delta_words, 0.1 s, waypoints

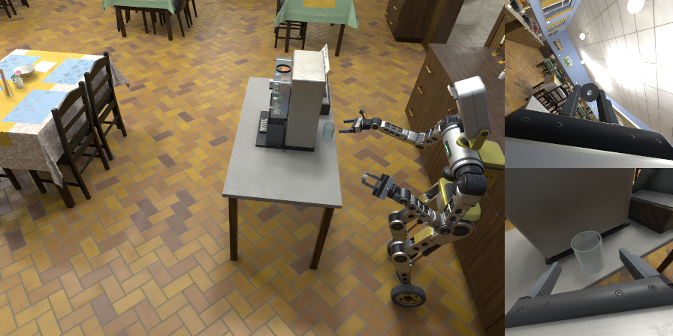R 627 1355 1844, -82 42 40, 44 -1 90, 108. L 551 1129 1142, -91 -37 20, 41 -72 56, 31. Base. Camera 1487, 2 69 73, 100 -3 0

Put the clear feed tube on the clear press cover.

R left 7 down 5 away 1 tipaway 0 L right 0 tipaway 0 close 31 B500500500
